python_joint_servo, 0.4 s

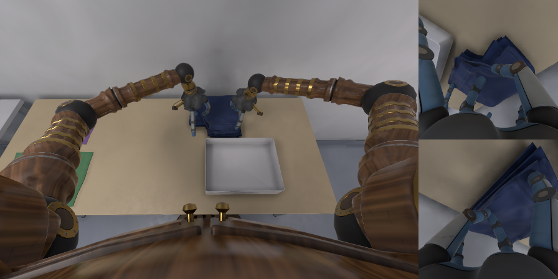R joints 46 76 -114 96 63 -54 -25, 726 -191 895, 25 14 -96, 5 99 16, 0, tips 0 -5 178, 114 2 178, 0 8 178, -115 0 177. L joints 33 63 -94 92 67 -78 -42, 678 33 932, 0 -18 -98, 20 97 -17, 27, tips 0 23 179, 146 0 157, 0 -23 179, -146 0 158. Torso joints 480. Base. Camera 103 -3 1705, 46 -1 -89, -3 -100 0
right.servo_j([0.804, 1.319, -1.982, 1.671, 1.094, -0.946, -0.438])
right.gripper.move(0.000)
right.move_thumb(0.000, -0.005, 0.178)
right.move_index(0.114, 0.002, 0.178)
right.move_middle(0.000, 0.008, 0.178)
right.move_ring(-0.115, 0.000, 0.177)
left.servo_j([0.577, 1.095, -1.634, 1.601, 1.176, -1.370, -0.730])
left.gripper.move(0.027)
left.move_thumb(0.000, 0.023, 0.179)
left.move_index(0.146, 0.000, 0.157)
left.move_middle(0.000, -0.023, 0.179)
left.move_ring(-0.146, 0.000, 0.158)
torso.move(0.480)
base.move(0.000, 0.000, 0.000)

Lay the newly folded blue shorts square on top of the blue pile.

right.servo_j([0.806, 1.318, -1.986, 1.676, 1.079, -0.942, -0.433])
right.move_thumb(0.000, 0.023, 0.157)
right.move_index(0.116, 0.000, 0.177)
right.move_middle(0.000, -0.033, 0.144)
left.servo_j([0.583, 1.061, -1.640, 1.663, 1.153, -1.362, -0.582])
left.gripper.move(0.035)
left.move_thumb(0.000, 0.027, 0.179)
left.move_index(0.146, 0.000, 0.158)
left.move_middle(0.000, -0.027, 0.179)
base.move(0.000, 0.000, 0.001)
